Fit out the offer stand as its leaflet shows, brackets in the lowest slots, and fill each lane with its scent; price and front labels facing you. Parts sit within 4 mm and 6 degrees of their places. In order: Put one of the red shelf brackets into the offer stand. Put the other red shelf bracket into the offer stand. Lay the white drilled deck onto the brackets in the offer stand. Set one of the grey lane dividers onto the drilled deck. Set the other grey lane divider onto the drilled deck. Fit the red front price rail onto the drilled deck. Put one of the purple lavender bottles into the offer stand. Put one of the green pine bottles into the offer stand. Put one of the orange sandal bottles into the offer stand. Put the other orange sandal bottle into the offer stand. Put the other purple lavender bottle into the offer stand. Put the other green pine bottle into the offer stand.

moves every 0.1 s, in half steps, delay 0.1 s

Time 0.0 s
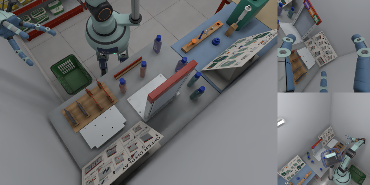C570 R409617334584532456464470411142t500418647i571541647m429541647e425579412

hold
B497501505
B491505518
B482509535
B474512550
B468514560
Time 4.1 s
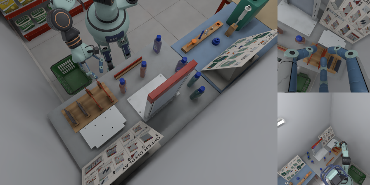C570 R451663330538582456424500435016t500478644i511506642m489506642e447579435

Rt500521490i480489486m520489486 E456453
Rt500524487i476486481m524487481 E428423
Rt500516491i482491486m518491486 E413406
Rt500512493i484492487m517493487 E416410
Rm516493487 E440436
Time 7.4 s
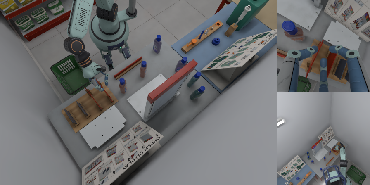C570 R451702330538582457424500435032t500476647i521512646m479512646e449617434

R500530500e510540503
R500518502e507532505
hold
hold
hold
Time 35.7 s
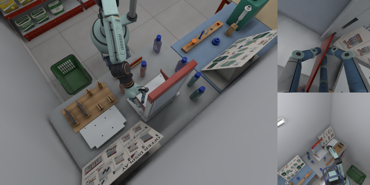C570 R503719312540582458424503435017t500483646i514508647m486508646e461633417

Rm500501500
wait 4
R500502498
hold
hold
hold
R500492502t500497500i503501500m497501501
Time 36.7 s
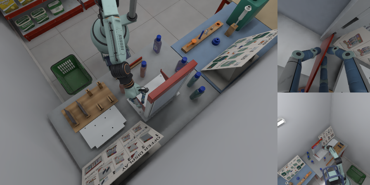C570 R503719312539582458424503435017t500483647i514508647m486508646e461634417

R497482504
R491468505i502501500
R481456508500502500500t500495500i505503500m495503500
R463448507503504496500t500487500i511507500m488507500
R441448502503508494500t500488500
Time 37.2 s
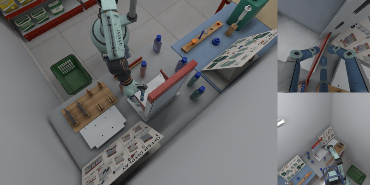C570 R499710314540581458424504436030t500476647i520511647m480511647e459630421

R418462495501514490500
R399478486502516488500
R386498479504518484500
R383516472504520484500
R385530467504520484500
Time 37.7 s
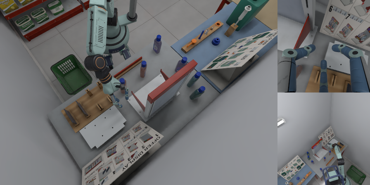C570 R471706309543578454416516449048t500468647i528516647m472516647e452630421

R390540463504520484500
R394552462504520484500
R400560462504520484500
R418562467502518484500
R439558472502516486500
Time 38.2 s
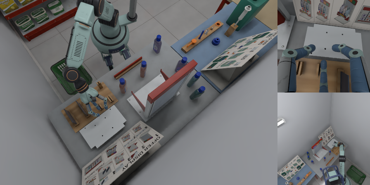C570 R444719299546573449412531465048t500468647i528516647m472516647e441639407

R459546478501512492500
R478534487501508496500
R491516495
hold
R500500500500500500500
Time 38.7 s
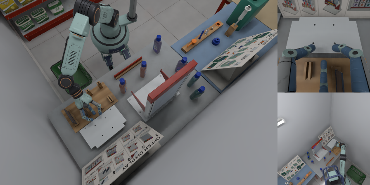C570 R438727296546571447411535471048t500468647i528516647m472516647e437644402

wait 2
R502506498
R503512496
R505518493
R508522489
R510524485
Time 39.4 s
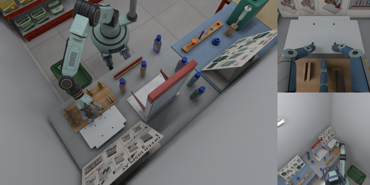C570 R439730294546571447411535471048t500468647i528516647m472516647e437646400

R515522482498500498500t500501500i499499500m502499500
R517516480t500505499i494496498m507496498
R515508482t500501500i499499500m501499500
R510504487
R505500493
